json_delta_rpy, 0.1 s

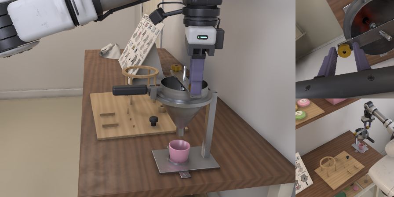R 764 -321 236, 1 -1 -100, 27 96 0, 33. Camera 554 -842 429, 19 90 -38, 98 -20 2

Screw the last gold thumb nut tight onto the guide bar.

{"arm": {"grip": 0.00}}
